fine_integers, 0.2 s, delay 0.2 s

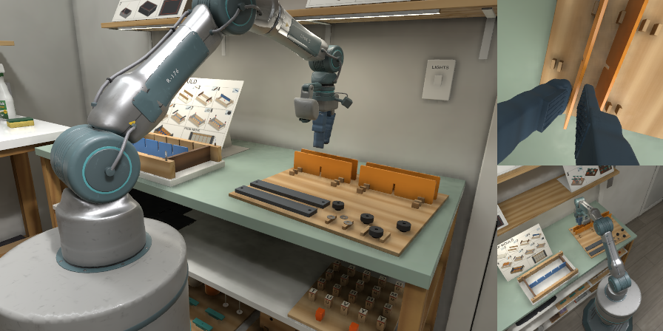R 618 -308 99, 0 0 -100, -94 34 0, 12. Base. Camera -437 -474 359, 89 34 -30, 35 -94 1
61790,-30850,9920,-18003,25703,42,1200,0,0,0

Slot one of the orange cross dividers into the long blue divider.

61785,-30854,6317,-18003,25706,62,1200,16,-6,0
